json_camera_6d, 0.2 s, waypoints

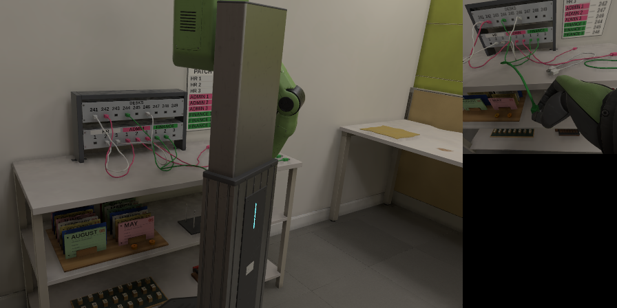R -51 142 1615, -64 76 4, -34 -34 88, 2, tips 18 36 124, 16 60 125, 6 45 62, -10 43 56. Base. Camera 1352, 7 -95 -30
{"arm": {"position": [-0.051, 0.142, 1.615], "rotation": [-0.683, -0.550, -0.480, -0.342, -0.339, 0.876], "gripper": 0.002, "thumb": [0.018, 0.036, 0.124], "index": [0.016, 0.060, 0.125], "middle": [0.006, 0.045, 0.062], "ring": [-0.010, 0.043, 0.056]}, "base": [0.000, 0.000, 0.000]}

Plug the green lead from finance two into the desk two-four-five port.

{"arm": {"position": [-0.032, 0.124, 1.597], "rotation": [-0.649, -0.396, -0.649, -0.487, -0.439, 0.755], "gripper": 0.000, "thumb": [0.019, 0.068, 0.108], "index": [0.023, 0.028, 0.108], "middle": [0.006, 0.045, 0.062], "ring": [-0.010, 0.043, 0.056]}, "base": [0.000, 0.000, 0.000]}
